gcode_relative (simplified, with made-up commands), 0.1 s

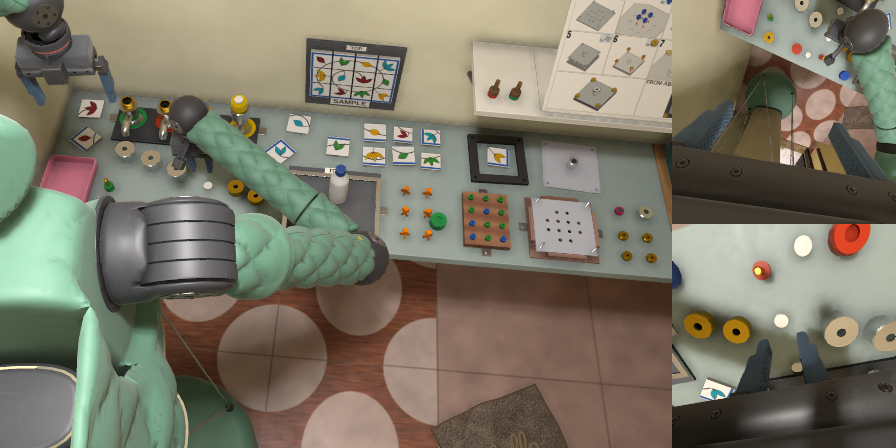R 584 -195 899, 1 0 -100, 17 99 0, 30. L 443 -37 1348, 0 0 -100, 0 -100 0, 110. Camera -303 -366 2200, 47 -10 -88, -11 -99 6

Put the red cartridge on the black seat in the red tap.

T1 G91 G1 X-17.3 Y-0.4 Z-5.2
